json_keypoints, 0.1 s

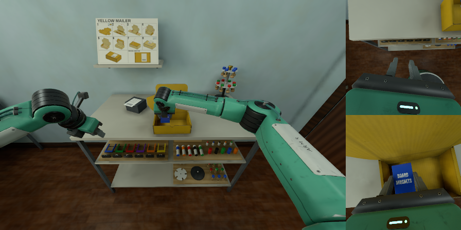R 717 47 883, 49 2 -87, 3 -100 0, 54. L 497 320 950, 43 -1 -90, -19 -98 -8, 32. Base. Head 0 35. Camera 143 2 1297, 82 0 -58, 0 -100 0
{"right": {"points": [657.9, 45.2, 987.5, 715.6, 84.2, 882.9, 717.8, 10.0, 882.9]}, "left": {"points": [445.9, 320.9, 1059.0, 492.1, 294.7, 948.3, 501.9, 345.6, 952.5]}, "base": [0.0, 0.0, 0.000], "head": [-0.001, 0.610]}

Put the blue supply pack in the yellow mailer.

{"right": {"points": [661.5, 45.5, 946.5, 719.5, 83.2, 842.1, 721.8, 11.6, 842.1]}, "left": {"points": [445.9, 321.0, 1059.5, 492.2, 294.8, 948.8, 502.0, 345.6, 953.1]}, "base": [0.1, 0.0, 0.000], "head": [-0.004, 0.611]}
